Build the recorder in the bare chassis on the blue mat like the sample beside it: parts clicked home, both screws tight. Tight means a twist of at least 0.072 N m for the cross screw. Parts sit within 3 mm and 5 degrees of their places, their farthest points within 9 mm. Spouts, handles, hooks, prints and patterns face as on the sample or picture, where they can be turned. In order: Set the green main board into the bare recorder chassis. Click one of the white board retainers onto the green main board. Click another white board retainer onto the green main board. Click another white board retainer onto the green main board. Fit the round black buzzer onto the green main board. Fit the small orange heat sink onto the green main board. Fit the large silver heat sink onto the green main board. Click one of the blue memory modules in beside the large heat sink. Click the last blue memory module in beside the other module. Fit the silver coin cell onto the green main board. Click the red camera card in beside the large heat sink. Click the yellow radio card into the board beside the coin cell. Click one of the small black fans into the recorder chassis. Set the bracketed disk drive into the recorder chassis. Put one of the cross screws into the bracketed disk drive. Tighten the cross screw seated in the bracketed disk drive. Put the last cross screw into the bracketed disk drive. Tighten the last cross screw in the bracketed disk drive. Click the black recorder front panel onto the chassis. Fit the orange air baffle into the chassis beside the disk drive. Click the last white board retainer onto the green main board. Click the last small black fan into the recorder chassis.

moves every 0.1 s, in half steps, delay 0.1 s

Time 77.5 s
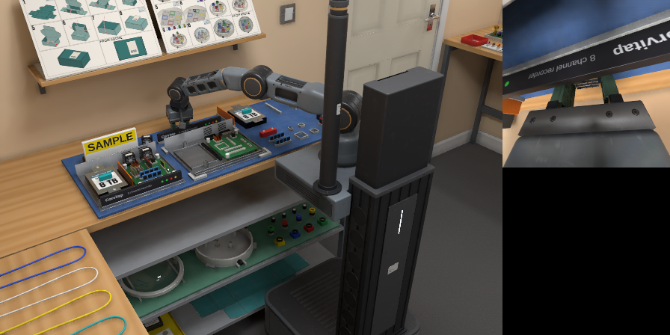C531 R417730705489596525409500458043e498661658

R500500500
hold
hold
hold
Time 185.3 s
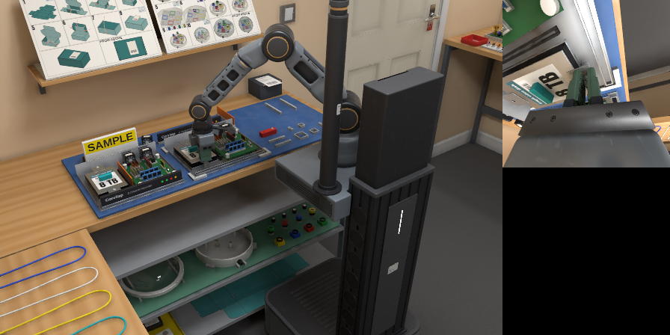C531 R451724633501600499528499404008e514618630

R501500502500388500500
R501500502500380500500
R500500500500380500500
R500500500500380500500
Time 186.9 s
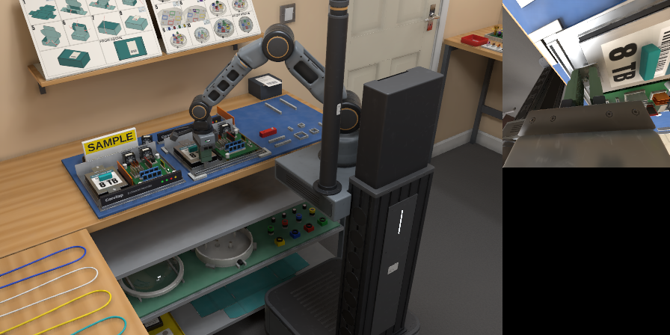C531 R451724634501600500440501580013e514618630

R500500500500380500500
R500500500500380500500
R500500500500382500500
R500500500498382501500
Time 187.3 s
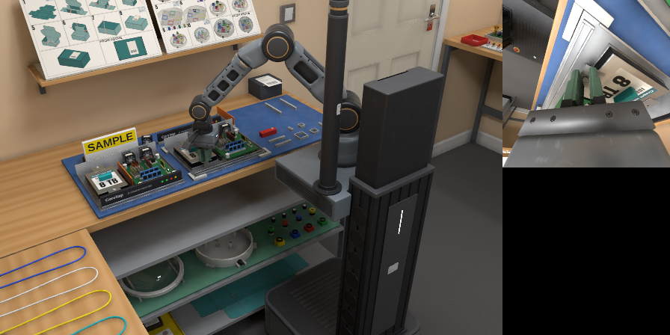C531 R451724634501600500400501503013e514618629

R500500500498382501500
R501500502500382500500
R500500500500382500500
R500500500500388500494
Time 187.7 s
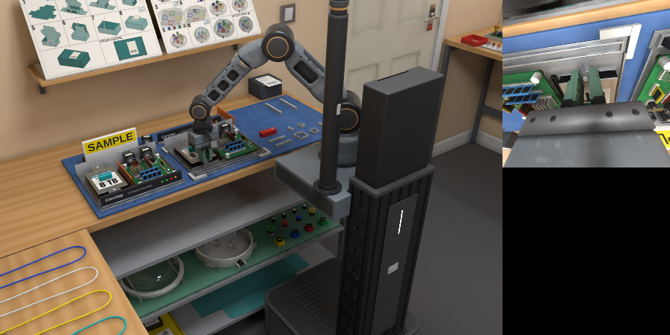C531 R451724634501600500435501424013e514618630

R500500500500430500500
hold
hold
R500498500500500500500
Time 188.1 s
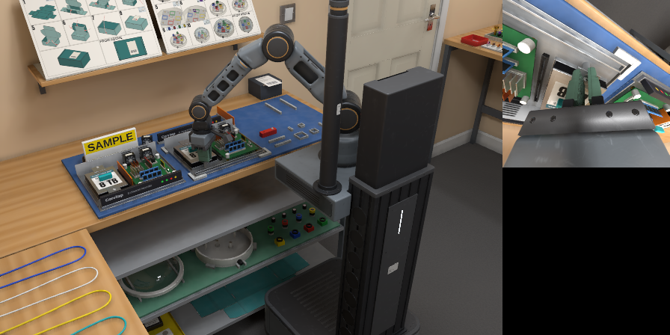C531 R451724634502600500472500404008e514618629

hold
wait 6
R502496499500550500500
R502496499500600500500
R502496499500616500500
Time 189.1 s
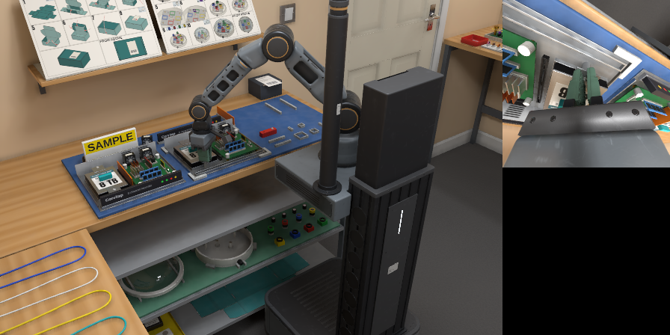C531 R451724634502600500449501414008e514618630

R502496499500620500500
R500496500500620500500
R499496498500620500500
R499496498500620500500
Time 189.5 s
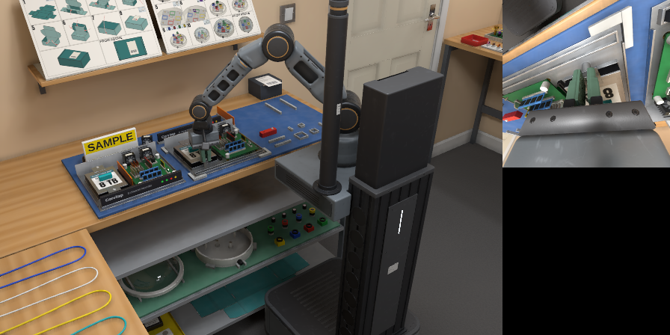C531 R451724634501600500401501486008e514618630

R499496498500620500500
R499496498500618500500
R497496499500618500500
R497496499500618500500
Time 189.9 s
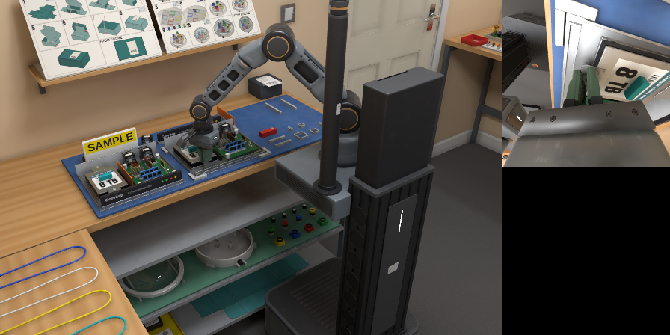C531 R451724634501600500428501569008e514618630

R497496499500620500500
R497496499501620502500
R496496500501618502500
R496496500500618500500
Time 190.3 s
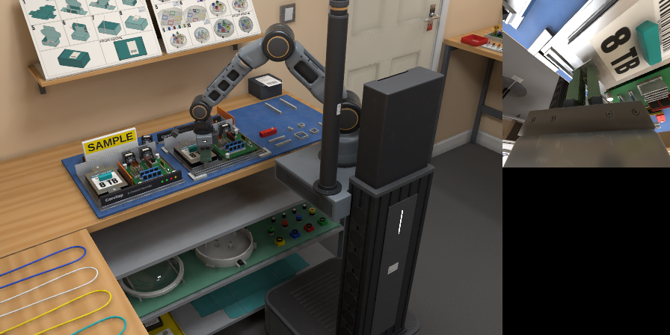C531 R452724634501600500509500600008e514617629

R496496500500620500500
R497496502501620502500
R497496502501620502500
R497496502500618500500
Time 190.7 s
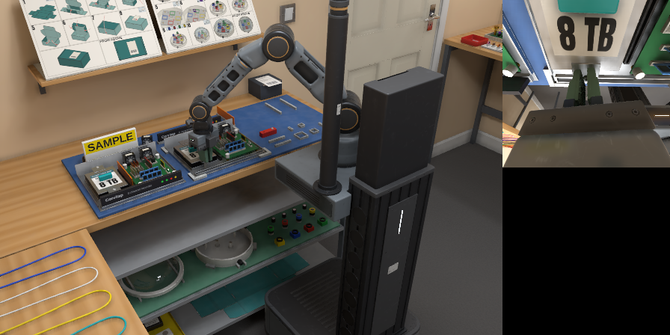C531 R451724633501600500583499555008e514618629

R497496502500618500500
R498496504501618502500
R499496503503620501500
R499496503502620499500
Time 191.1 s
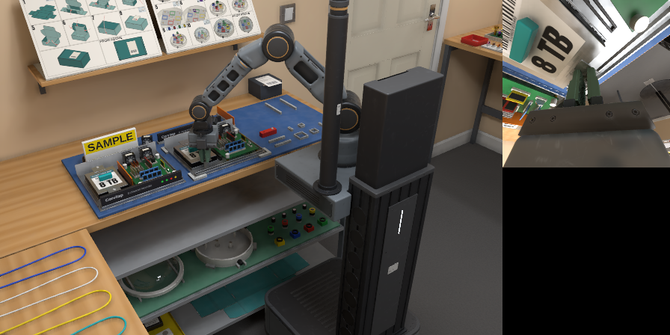C531 R451724633501600499595499470008e514618629

R499496503500618500500
R499496503501618502500
R501496502501602502505
R501496502500520500500
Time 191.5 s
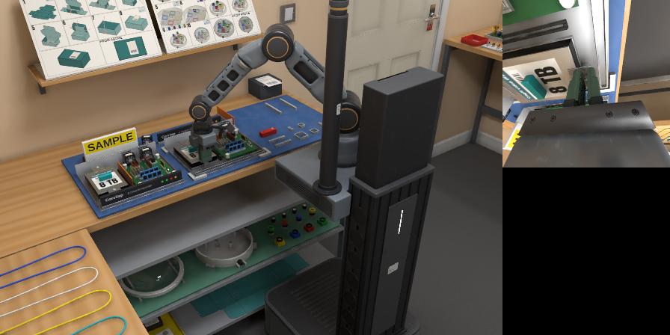C531 R451724633501600500537499407008e514618629

R501496502500430500500
R501496502500388500500
R501496502500380500500
R500500500500380500500
